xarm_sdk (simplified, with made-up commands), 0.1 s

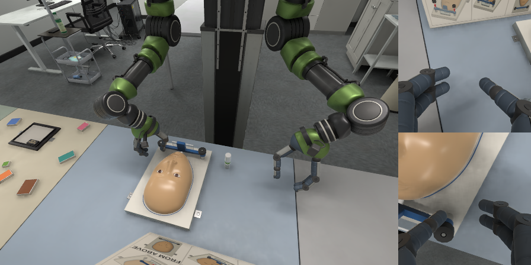R 362 -196 872, 0 -1 -100, 51 -86 0, 44, tips 0 -33 146, 12 27 147, -12 27 147. L 409 259 936, 54 -26 -80, -34 -94 8, 40, tips 0 29 146, 12 -28 146, -12 -28 147. Base. Camera 736 121 1425, -65 -23 -72, -28 96 -5
right.set_servo_cartesian([362.3, -196.4, 871.8, 179.9, 0.4, 30.7])
right.set_gripper_position(294)
right.move_thumb(0.0, -33.4, 146.0)
right.move_index(11.5, 27.3, 146.8)
right.move_middle(-11.5, 27.3, 146.7)
left.set_servo_cartesian([409.3, 258.8, 936.0, 174.6, -36.4, -16.4])
left.set_gripper_position(267)
left.move_thumb(0.0, 28.8, 145.7)
left.move_index(11.5, -28.1, 146.5)
left.move_middle(-11.5, -27.7, 146.5)
base.move(0.0, 0.0, 0.0)

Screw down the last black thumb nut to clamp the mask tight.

right.set_servo_cartesian([334.9, -177.9, 872.0, 179.9, 0.2, 30.6])
right.set_gripper_position(273)
right.move_thumb(0.0, -29.7, 146.0)
right.move_index(11.5, 27.4, 146.8)
right.move_middle(-11.5, 27.4, 146.6)
left.set_servo_cartesian([408.5, 259.1, 936.2, 174.6, -36.5, -16.4])
left.set_gripper_position(268)
left.move_thumb(0.0, 28.7, 145.6)
left.move_index(11.5, -28.2, 146.4)
left.move_middle(-11.5, -27.6, 146.4)
base.move(0.1, 0.0, 0.0)
